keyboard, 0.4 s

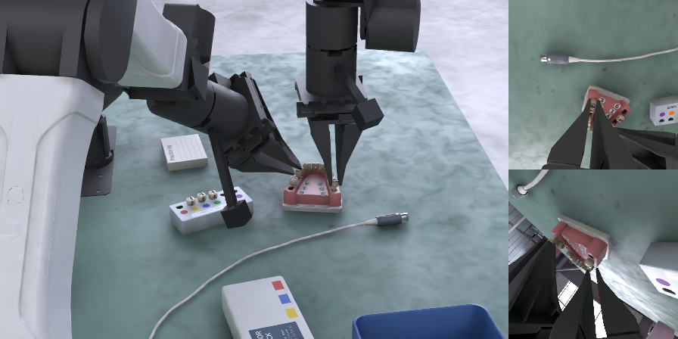R 29 462 855, 64 57 52, -72 68 14, 9. L 79 453 813, 0 100 0, -100 0 -6, 8. Camera 1359, -1 48 88, 100 3 0

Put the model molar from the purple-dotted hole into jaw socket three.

R> x1 L> f6 x8
